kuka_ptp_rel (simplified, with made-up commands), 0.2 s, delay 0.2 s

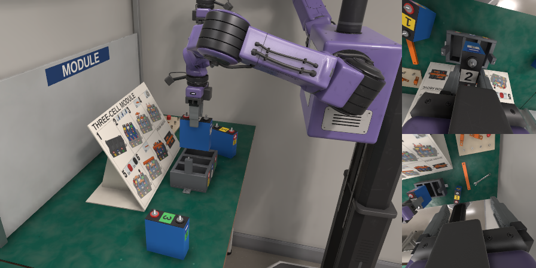R joints 157 38 30 96 -14 -99 58, 494 -277 1211, 0 0 -100, 0 -100 0, 94. L joints 111 17 65 98 -48 -82 -84, 457 7 1012, 0 0 -100, 3 100 0, 40. Torso joints 820. Base. Camera 250 955 1435, 18 -88 -44, -98 -21 3

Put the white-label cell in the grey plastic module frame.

R: PTP_REL {A1 0.04, A2 0.11, A3 -0.05, A4 0.16, A5 -0.14, A6 0.12, A7 -0.01}
L: PTP_REL {A1 -1.62, A2 -0.57, A3 -0.91, A4 -0.50, A5 -2.09, A6 1.64, A7 -0.13}
L: GRIP(30.0)
